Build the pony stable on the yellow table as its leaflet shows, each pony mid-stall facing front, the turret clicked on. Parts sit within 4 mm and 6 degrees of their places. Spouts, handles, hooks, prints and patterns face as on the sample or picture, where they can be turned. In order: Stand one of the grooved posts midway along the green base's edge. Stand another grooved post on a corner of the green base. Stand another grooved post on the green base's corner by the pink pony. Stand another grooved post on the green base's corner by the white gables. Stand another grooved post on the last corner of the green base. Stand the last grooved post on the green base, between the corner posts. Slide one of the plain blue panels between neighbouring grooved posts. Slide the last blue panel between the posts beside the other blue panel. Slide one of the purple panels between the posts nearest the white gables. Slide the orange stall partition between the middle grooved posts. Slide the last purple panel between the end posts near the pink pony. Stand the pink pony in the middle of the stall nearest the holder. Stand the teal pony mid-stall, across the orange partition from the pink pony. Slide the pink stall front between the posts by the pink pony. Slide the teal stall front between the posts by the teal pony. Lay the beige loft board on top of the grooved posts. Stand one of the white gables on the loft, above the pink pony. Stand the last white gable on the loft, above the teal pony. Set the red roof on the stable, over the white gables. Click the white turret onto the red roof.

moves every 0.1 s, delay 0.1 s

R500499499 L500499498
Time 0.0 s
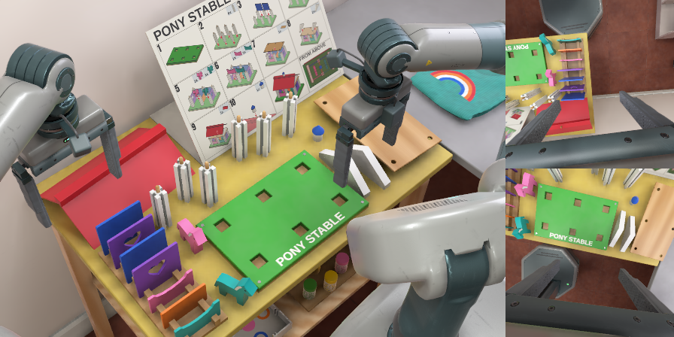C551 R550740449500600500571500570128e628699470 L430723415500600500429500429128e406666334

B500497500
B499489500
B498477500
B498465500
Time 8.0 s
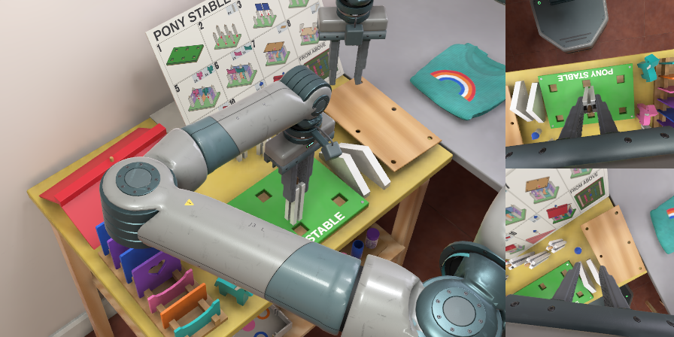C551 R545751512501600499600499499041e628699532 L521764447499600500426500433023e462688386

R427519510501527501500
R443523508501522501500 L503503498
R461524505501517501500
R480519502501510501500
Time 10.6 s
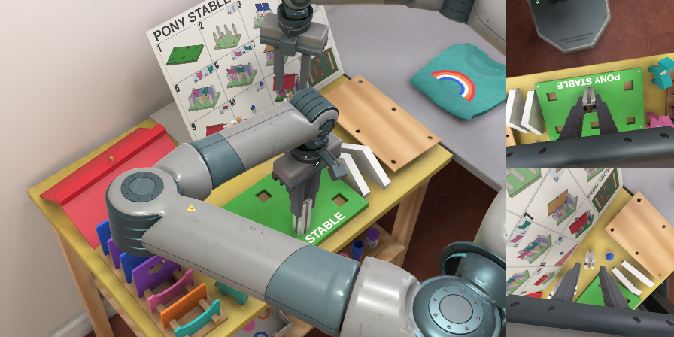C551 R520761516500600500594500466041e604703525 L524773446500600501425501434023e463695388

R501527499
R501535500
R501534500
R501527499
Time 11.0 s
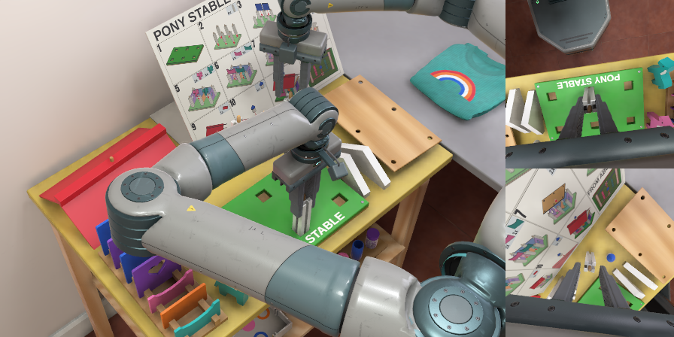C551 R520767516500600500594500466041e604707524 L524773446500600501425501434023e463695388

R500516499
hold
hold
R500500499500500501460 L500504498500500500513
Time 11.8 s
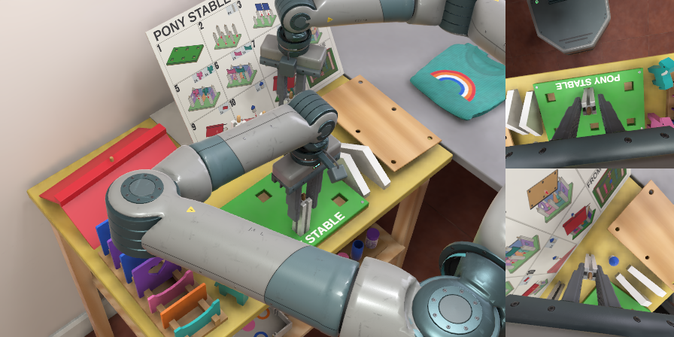C551 R520775516500600500594500466024e605711524 L524775446500600501425500434036e463696388

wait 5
L501500500
hold
hold
L501490500
Re498502499 L501479499e500484501
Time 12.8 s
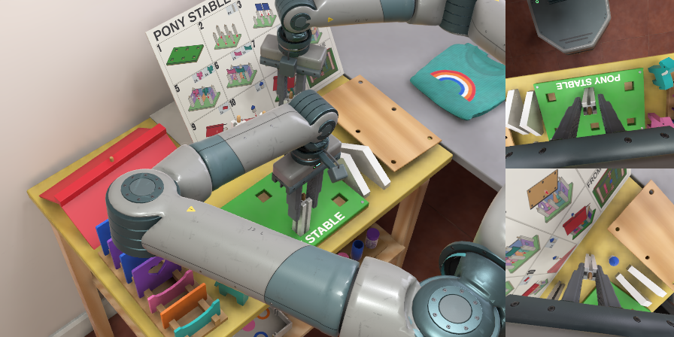C551 R520775516500600500594500466024e605711524 L524775446500600501425500434036e463696388

L501461499
L498450500500502500500
L486453504500508500500
L473465510499516500500
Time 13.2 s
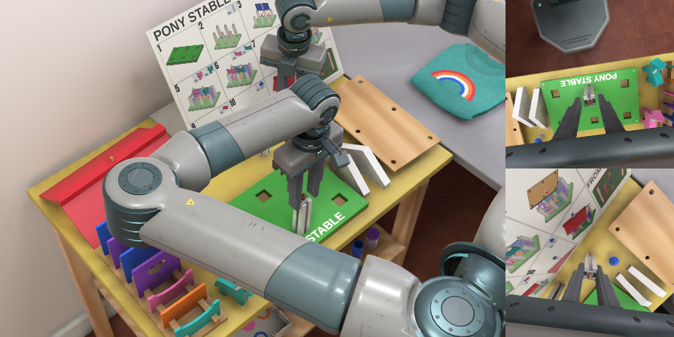C551 R520775516500600500594500466024e605711524 L524764446500600501424501435036e463689388

L461480514499521500500
L454490517500525500504
L451495518500526500500
R501497499500501500500 L451497518500526500500
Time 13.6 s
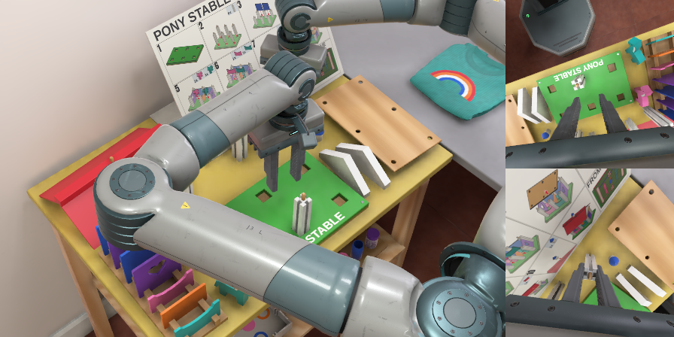C551 R520775516500600500594500466024e605711524 L512757451500600500412501453040e461685384

R501491496500503500500 L450497518500526501500
R502484492500506500500 L451497518500526501500
R505477478500512500500e498489501 L451497518501527501500e499500497
R509474464500518500500 L451497518501527501500
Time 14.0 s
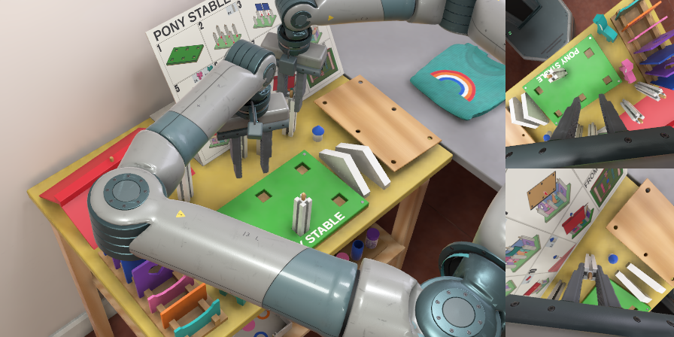C551 R520772515500600500593500463024e605710524 L497756457501600500402500479040e460686381

R512475451500522500500 L450497518501527501500
R514478445500524499500 L450497518501526501500
R514484442499525499500 L451497519500526501500
R514492443499524499500 L451498519500526501500
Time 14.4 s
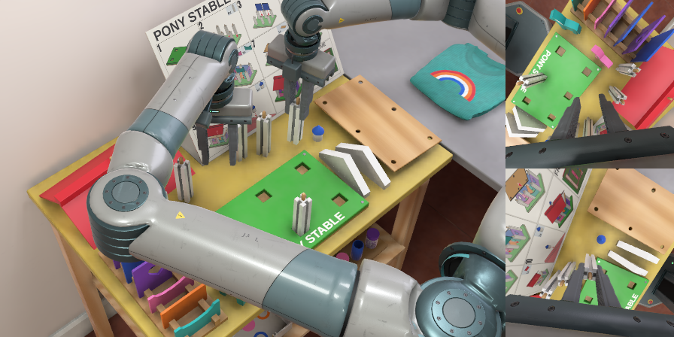C551 R523765501500600501582501443024e605707525 L481756463501600500400501507040e459686380

R511502454499521500500 L452500519500526501500
R508511468500516500500 L455504517500525501500
R505511483 L467511512501519501500
L481517507e503509509
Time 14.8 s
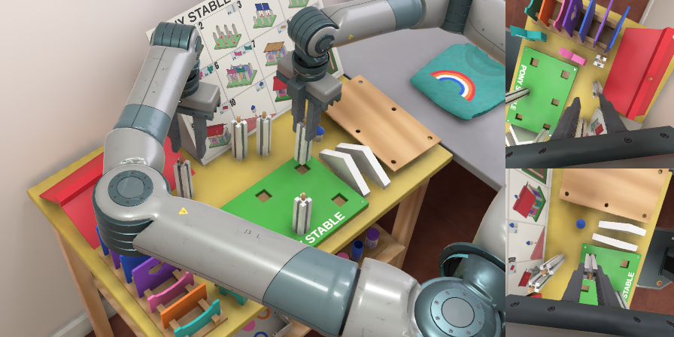C551 R526766487500600500568500427024e602709523 L467756469501600500406501534040e461687383

L492516502
hold
hold
L501500500500500500500
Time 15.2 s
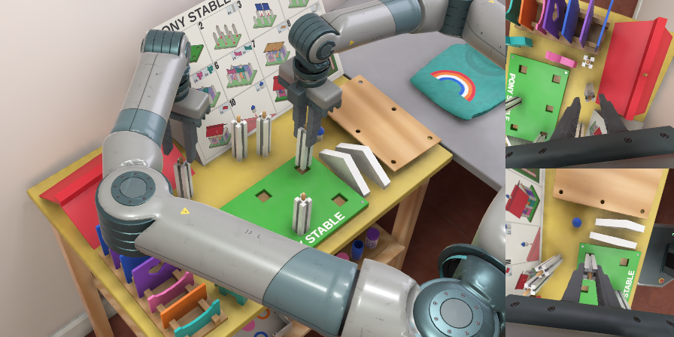C551 R526767486500600500566500425024e602711523 L463761470500600500408500540040e461690384

hold
hold
hold
R500504499499501499500
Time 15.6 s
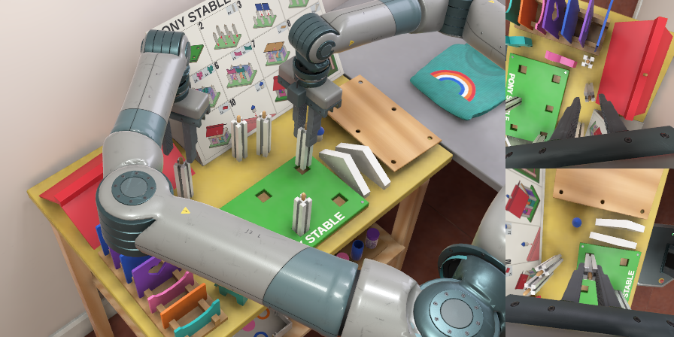C551 R526767486500600500566500425024e602711523 L463761470500600500408500540040e461690385

R499508498
R499512498 L501499499
R500513499
R500514500
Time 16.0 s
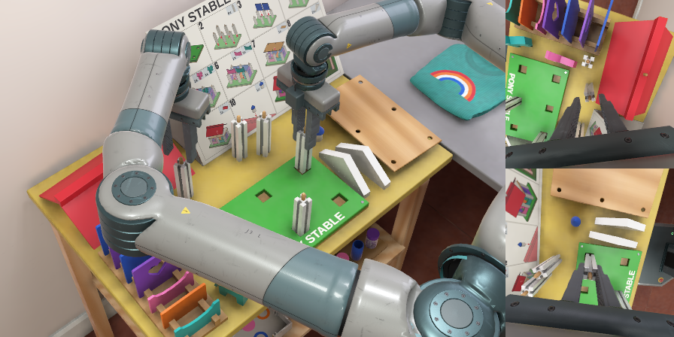C551 R526770486501600499566499425024e601712523 L463761470500600500408500540040e461690385

R501515500
R501513499 L501499499
hold
hold
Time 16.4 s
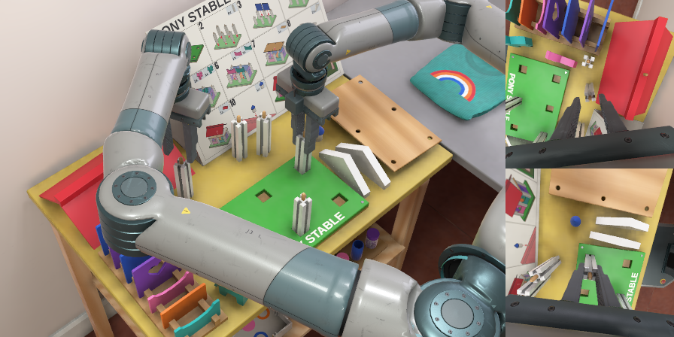C551 R526773486501600500566499424024e602714522 L463761470500600500408500540040e461690385

hold
L501506500
R501504498 L501514500
L501527500
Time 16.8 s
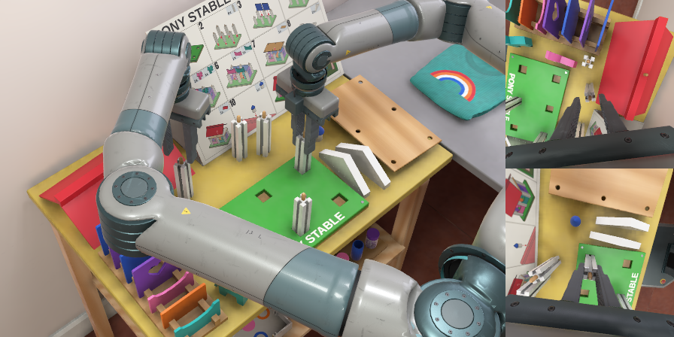C551 R526773486501600500566499424024e602714522 L463761470500600500408500540040e461690385

L500536499
L501535499
L501527499
L501516500
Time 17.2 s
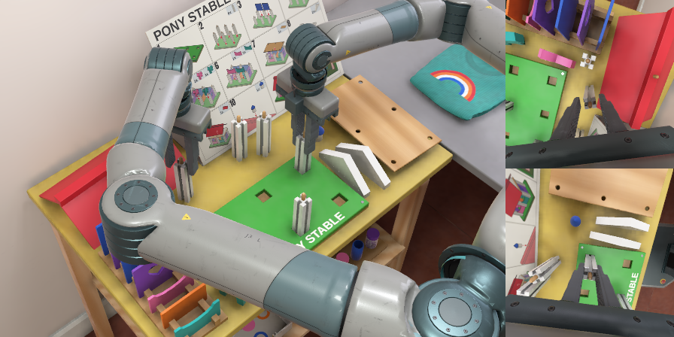C551 R526773486501600500566499424024e602714522 L463772470500600500408500540040e461695385

hold
hold
R501504498499500500513 L500500499500500501460
L500499499
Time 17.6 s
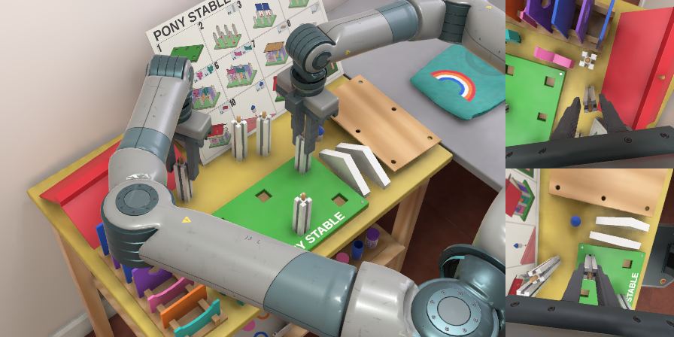C551 R526773486501600500566499424025e602714522 L463775470500600500408500540040e461698385

hold
hold
L501499499500500500500
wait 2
R501491500 L502492499500502500500
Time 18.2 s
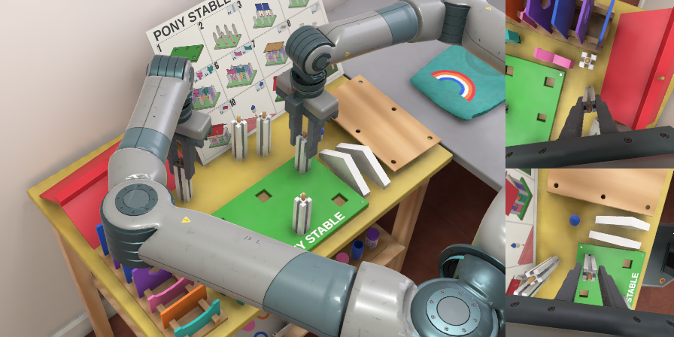C551 R526774486501600499566499425037e602715522 L463775470500600500408500540024e461698385

R501480500 L504484496500505500500
R500463500500499500500e499491501 L513475487500510500500e496486490
R498450501500496500500e494463503 L523471476500515500500e491483481
R489449508500490500500e489452501 L533473466500520500500e491483473
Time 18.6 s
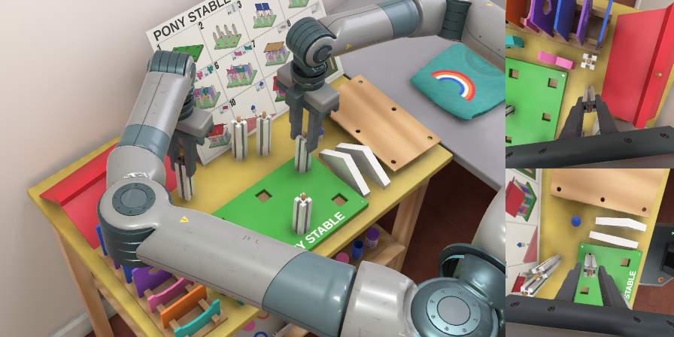C551 R526768486501600499566499425037e602713522 L465770468500600500411500546024e461696384

R477455517501483500500e483450498 L539479459500522499500
R466470525501478500500 L543488456499523499500
R458483531501476501504 L542495457499522499500
R455497534500475501500 L534504466499518499500
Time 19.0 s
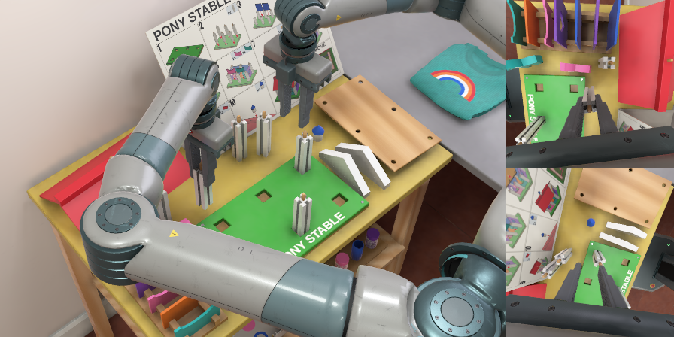C551 R521756490501600499576499435037e598700522 L475764458499600501422499562024e457691375

R457506533500476501500 L523509477499513499500
R468515524501481501500 L513509487
R481520515501488501500 L506506494
R492518506
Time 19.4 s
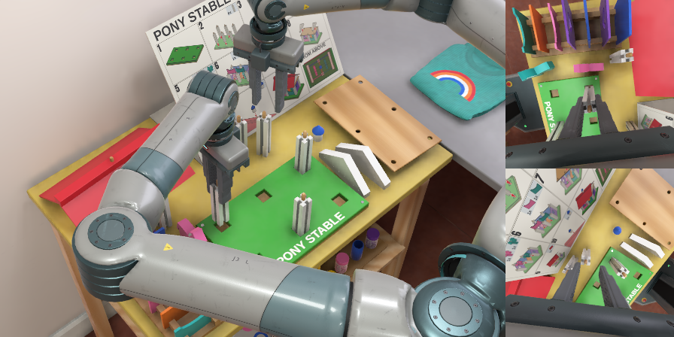C551 R507756500501600499590499456041e590698518 L483766449500600500433500574024e456692369

hold
hold
hold
hold
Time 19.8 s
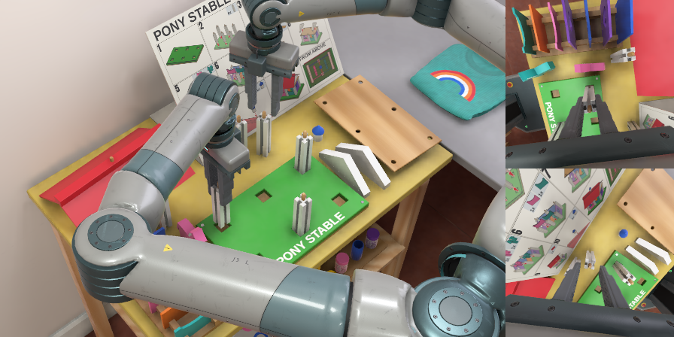C551 R505761502501600500592499460041e588700517 L484767449500600500434500575024e456693369

hold
L501503500500501500500
L501508499
L501512499
L501514499
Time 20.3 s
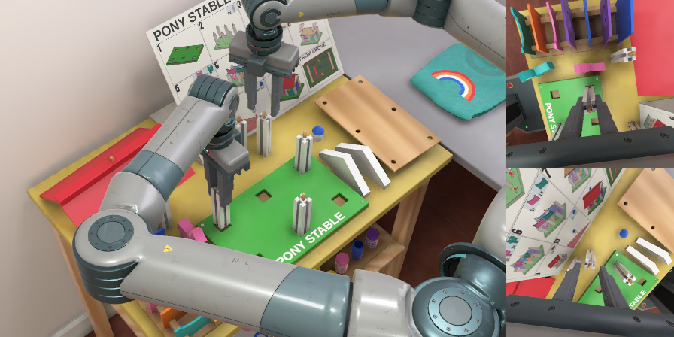C551 R505761502500600500592500460041e588700517 L484769449500600500434501575024e456693369

L501515500
L501514500
L501512499
L501509499500500500500
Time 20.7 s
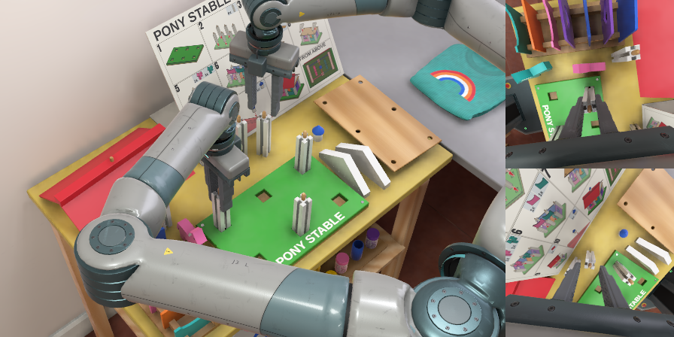C551 R505761501500600500592500460041e588700517 L484772449500600500434500576024e456696369

hold
hold
hold
R501506500
R501514500
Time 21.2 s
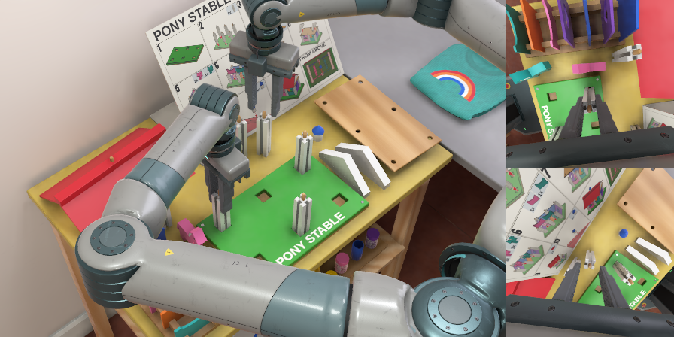C551 R505761502500600500592500460041e588700517 L484773449500600500434500576024e456697369

R501527500
R501536500
R501535500500499501500
R501528500
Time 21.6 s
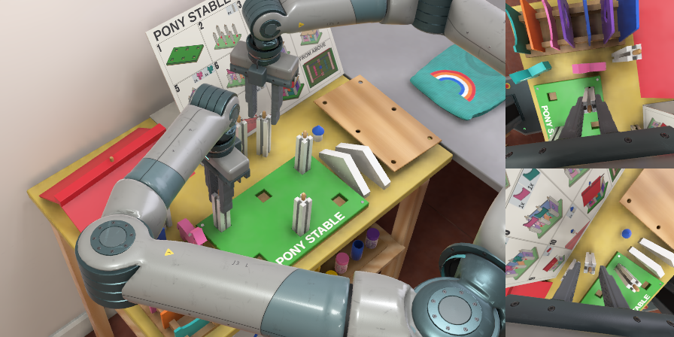C551 R505769502500600500592500460041e589704517 L484773449500600500434500576024e456697369

hold
R501507500
hold
R501500499500500500460 L501504499500500500513
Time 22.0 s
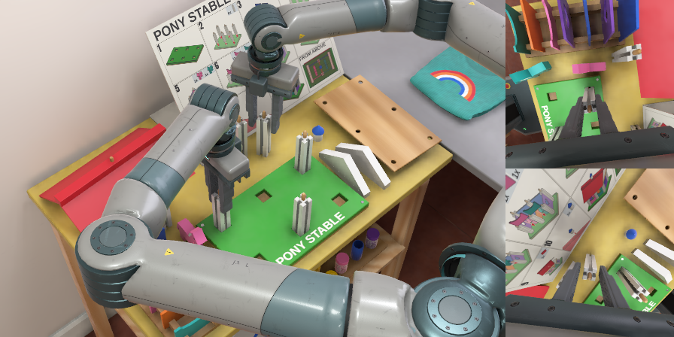C551 R505774502499600500592500461041e589708517 L484773449500600500434500576024e456697369

hold
hold
hold
hold
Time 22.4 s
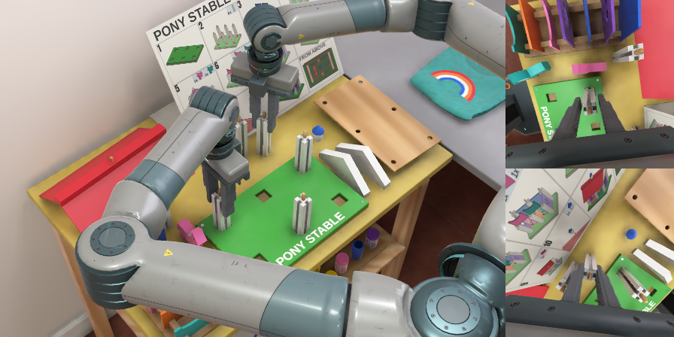C551 R505775502500600500592500461024e589708517 L484775449501600500435501576037e456697369

hold
hold
R501490500 L501492499
R501478500e498497499 L500482500e500489501
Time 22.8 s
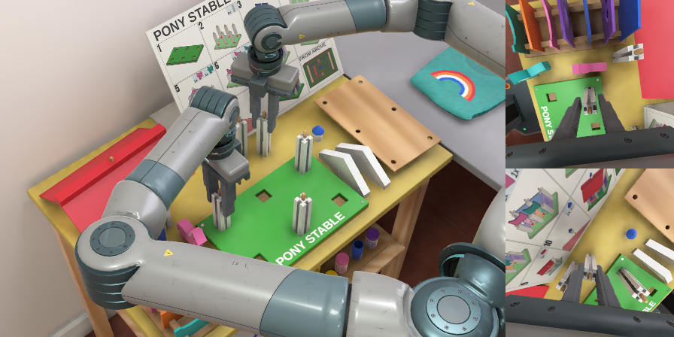C551 R505775502500600500592500461024e589708517 L484774449500600500434500576037e456697369

R501458500e497479501 L498466500e499480500
R501442499 L494453500e500472499
R501429499 L481449501500499500500
R503424497500501500500 L466453503
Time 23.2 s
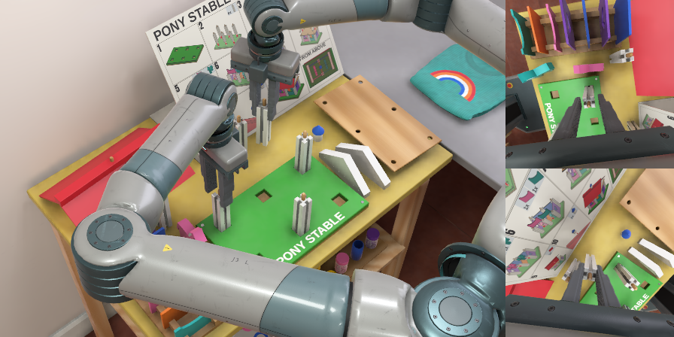C551 R505762502499600500592501461024e589703518 L482765449500600500434500576037e455692369

R509426491500504499500 L451467505
R519434483500508499500e508452503 L441481505500499500504
R533450471500512499500e515461507 L438497505
R546466461500514499500e523471511 L440507505500498501500
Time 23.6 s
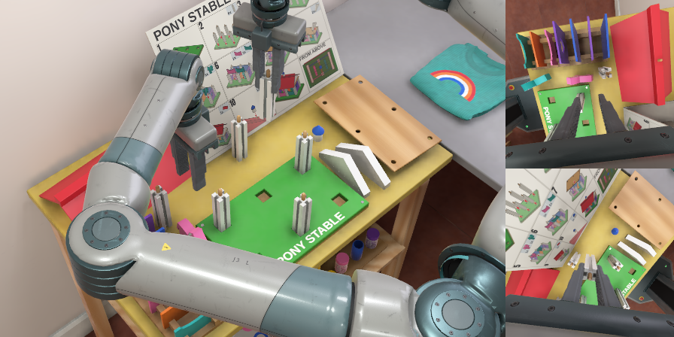C551 R507743500499600500591500458024e589690518 L470755450501600500434501575039e455686366

R554481453500516500500e527485513 L455516503
R558492449499516499500 L472519502
R560497447499516499500 L487516501
R560502447499516499500
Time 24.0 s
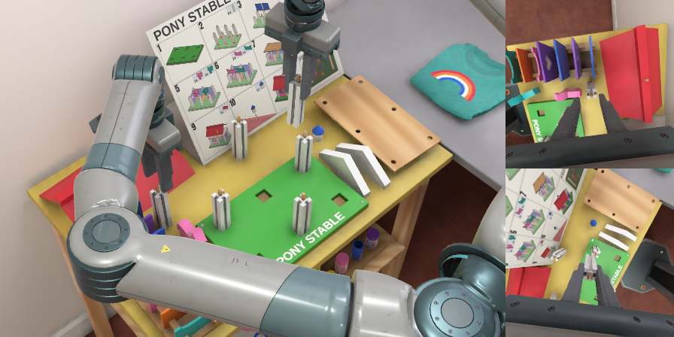C551 R523734485499600501582501443024e597682522 L454759452501600500432501574041e455688367

R559509448499517499500
R555519451499516499500
R542538463499513499500
R528556476499510499500
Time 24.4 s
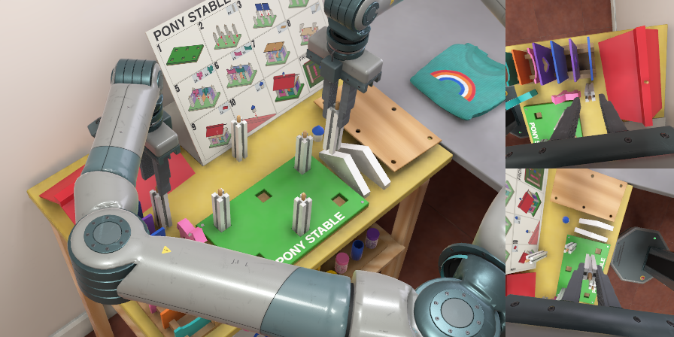C551 R540737469500600501571501430024e603682524 L453761452500600500432500574041e455690367

R514569488
R507572494
R503562497
R502547498e504530501
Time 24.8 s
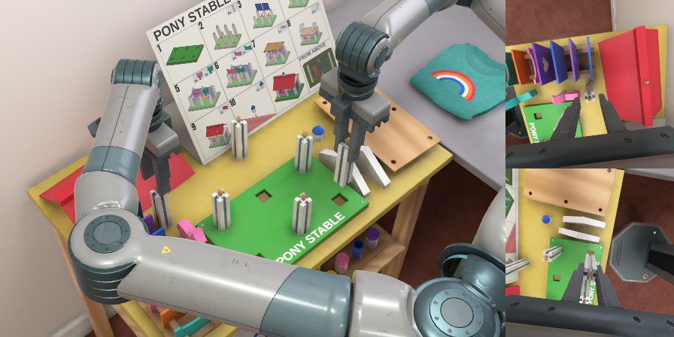C551 R545755465501600500566500425024e603693525 L453761452500600500432500574041e455690367

R501528499
R502514499
hold
hold
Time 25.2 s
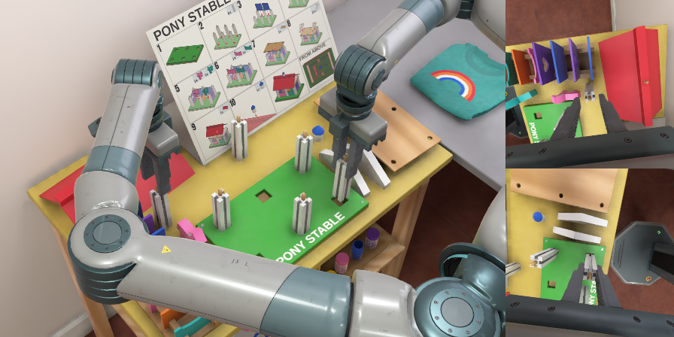C551 R545767465500600500566500425024e604701525 L453761452500600500432500574041e455690367

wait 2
R500503499
R500508499499500501500
R500512499
R500514500
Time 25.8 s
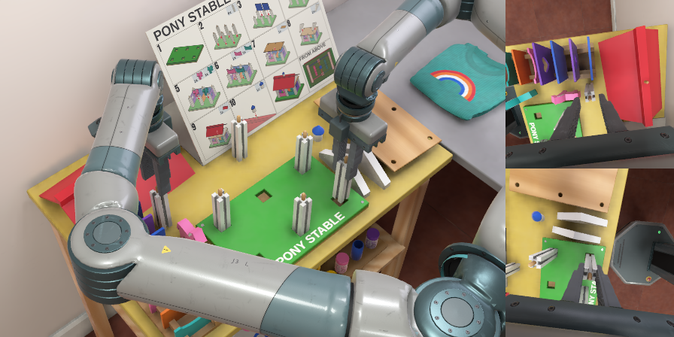C551 R545768465500600500566500425024e604702525 L453761452500600500432500574041e455690367

R501515500
R501514500
R501512499
hold
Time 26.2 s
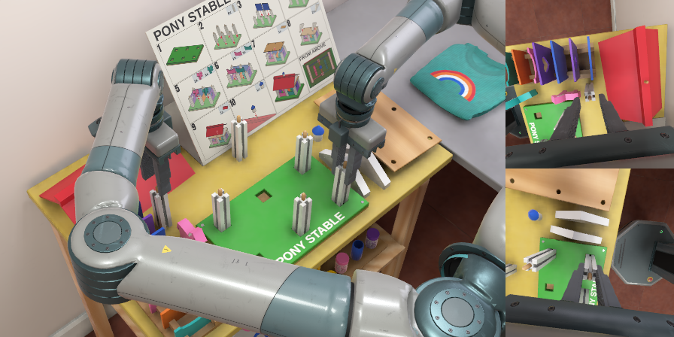C551 R545772465500600500566500425024e605705525 L453761452500600500432500574041e455690367

hold
hold
L501506500
L501514500
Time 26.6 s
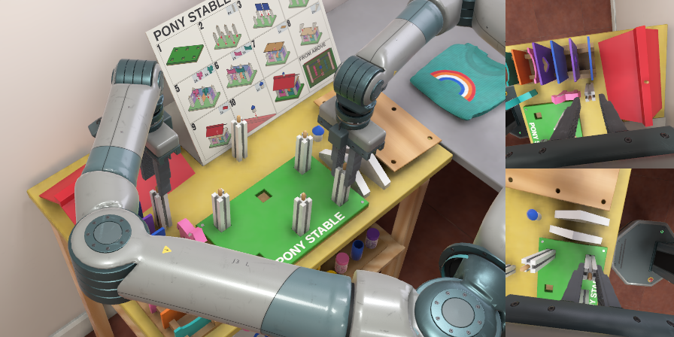C551 R545773465500600500566500425024e605705525 L453761452500600500432500574041e455690367

L501527500
L501535500
L500534500501500500500
L501527500
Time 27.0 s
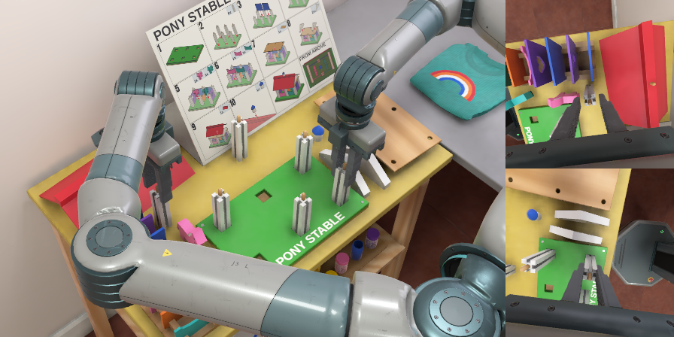C551 R545773465500600500566500425024e605705525 L453769452500600500432500574041e455693367

L500516499
hold
hold
R501505499500500500513 L501499500500500500460
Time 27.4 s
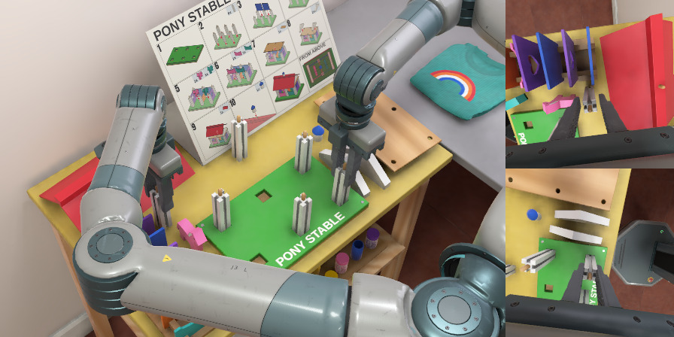C551 R545773465500600500566500425024e605705525 L453775452500600501432500574041e455697367

hold
hold
hold
hold
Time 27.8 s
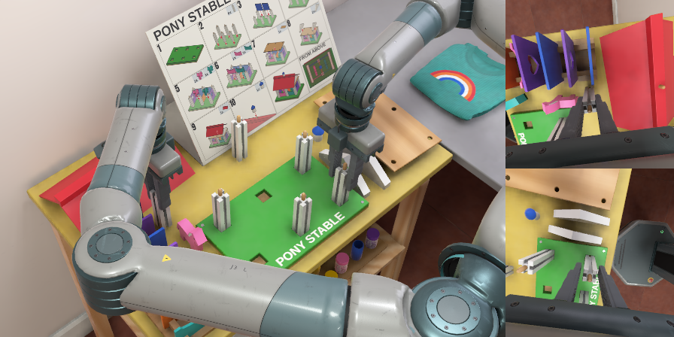C551 R545775465500600500566500425037e605706525 L453775452501600500432500574024e455698367

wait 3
R500499500
hold
hold
R501489500 L501490499
R501478500 L503478499
